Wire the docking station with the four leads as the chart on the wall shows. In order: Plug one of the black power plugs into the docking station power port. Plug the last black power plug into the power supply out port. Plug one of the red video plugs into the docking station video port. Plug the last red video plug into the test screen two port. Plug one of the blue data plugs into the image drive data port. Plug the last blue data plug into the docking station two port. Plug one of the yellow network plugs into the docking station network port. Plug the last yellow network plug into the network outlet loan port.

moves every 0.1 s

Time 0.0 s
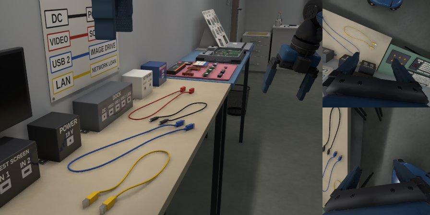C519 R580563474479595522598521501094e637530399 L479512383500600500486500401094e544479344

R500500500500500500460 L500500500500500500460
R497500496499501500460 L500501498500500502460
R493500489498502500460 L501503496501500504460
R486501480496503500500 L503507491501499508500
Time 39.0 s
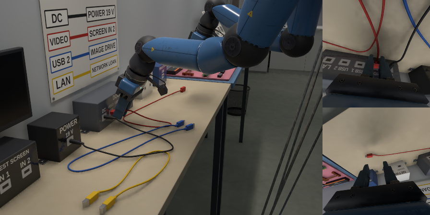C519 R524563571467592520449500414040e598531505 L463587494459590514468500405019e541522427

R501500501499502500490 L501500500
R500501502498505500500 L500500500500500500512
R500502503497508500500
R500502504496511499500 L500499500
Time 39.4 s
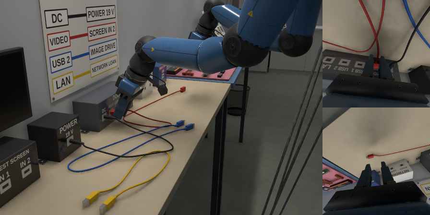C519 R524564572469593519441497419030e597531505 L463587494459590514468500405019e541522427

R499502506494515499500 L502492500
R498503508493518499500 L504483499
R499504509492521499500 L505475498
R499504509491524499500 L506470498
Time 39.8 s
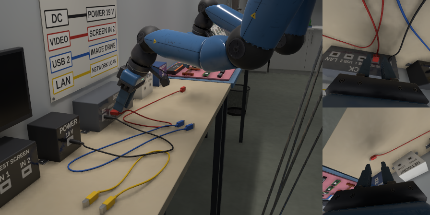C519 R524566576476596517420490441030e593530510 L465578494459590514467500405031e542523426

R499505509491526499500 L506474498
R499506510491527498500 L504482498
R498507511491527498500 L501491499
R498507510492527498500 L500497500
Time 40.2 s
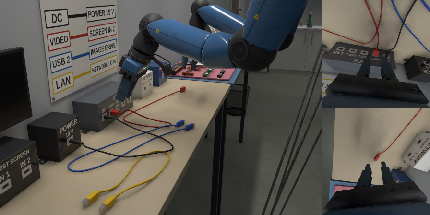C519 R523569580484598511403487480030e587528516 L467572493459590514467500405031e544524425

R498508510493527497500
R498508510493527497500
R499508510494527497500
R499508509495526496500
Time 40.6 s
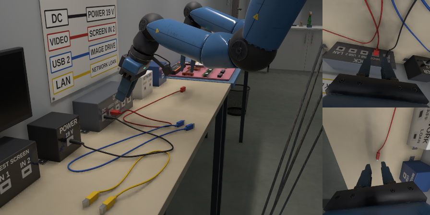C519 R522572585493600506403492522030e581526523 L466572493459590514468500405031e544524425

R499508508496522497500
R498507507496519498500
R499505506497516498500
R499504504498513498500
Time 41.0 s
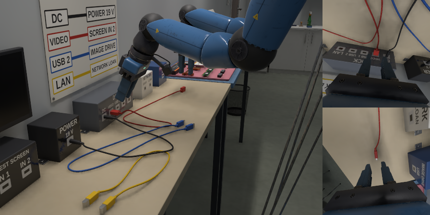C519 R521575587498600502411497546030e577523528 L466572493459590514468500405031e544524425

R500503502498509499500
R500501502499505499500
hold
R500500500500501500500
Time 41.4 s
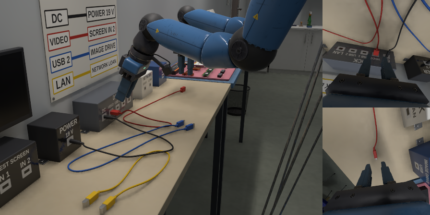C519 R521576588500600501416500554030e575522529 L466572493459590514468500405031e544524425

R500500499
hold
hold
hold
R500508500500499500500
